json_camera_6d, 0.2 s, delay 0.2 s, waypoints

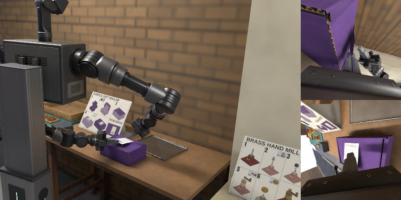R -108 215 1688, -53 53 66, 63 77 -11, 0. L -202 249 1665, 93 10 36, 18 -96 -20, 0. Base. Camera 787, 5 -97 -25
{"right": {"position": [-0.108, 0.215, 1.688], "rotation": [0.568, -0.353, 0.743, 0.628, 0.770, -0.114], "gripper": 0.000}, "left": {"position": [-0.202, 0.249, 1.665], "rotation": [-0.322, -0.253, 0.912, 0.180, -0.962, -0.203], "gripper": 0.000}, "base": [0.000, 0.000, 0.000]}

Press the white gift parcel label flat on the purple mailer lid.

{"right": {"position": [-0.137, 0.242, 1.727], "rotation": [0.577, -0.352, 0.737, 0.626, 0.770, -0.123], "gripper": 0.000}, "left": {"position": [-0.201, 0.251, 1.665], "rotation": [-0.322, -0.253, 0.912, 0.181, -0.962, -0.203], "gripper": 0.000}, "base": [0.000, 0.000, -0.001]}
